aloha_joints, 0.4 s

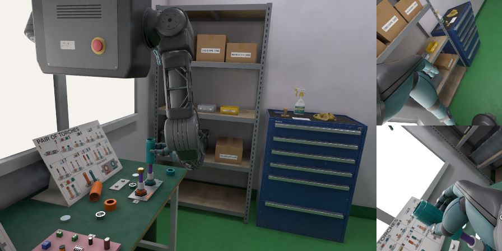R joints -22 12 -5 85 111 -65 -31, 296 -77 185, -26 96 -5, 97 26 0, 35, tips 14 20 124, 24 69 126, 7 70 125, -10 43 56. L joints 62 -5 -6 73 19 -101 -18, 680 99 589, 0 1 -100, -82 58 0, 96, tips 15 12 123, 21 -106 124, 4 -106 125, -13 -107 122. Torso joints 555. Base. Camera -742 -505 563, 94 24 -22, 26 -97 4
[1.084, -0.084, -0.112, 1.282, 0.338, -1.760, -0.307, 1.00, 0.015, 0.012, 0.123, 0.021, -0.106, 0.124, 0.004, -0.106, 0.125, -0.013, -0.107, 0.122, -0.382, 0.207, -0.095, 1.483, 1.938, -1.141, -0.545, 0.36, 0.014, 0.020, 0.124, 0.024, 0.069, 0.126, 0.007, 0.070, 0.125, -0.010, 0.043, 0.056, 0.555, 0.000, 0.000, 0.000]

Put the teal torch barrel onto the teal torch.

[1.083, -0.084, -0.112, 1.283, 0.338, -1.760, -0.307, 1.00, 0.015, 0.012, 0.123, 0.021, -0.106, 0.124, 0.004, -0.106, 0.125, -0.013, -0.107, 0.122, -0.311, 0.221, -0.149, 1.323, 2.000, -1.149, -0.644, 0.20, 0.018, 0.048, 0.116, 0.021, 0.055, 0.122, 0.006, 0.057, 0.121, -0.010, 0.042, 0.057, 0.556, 0.000, 0.000, 0.000]
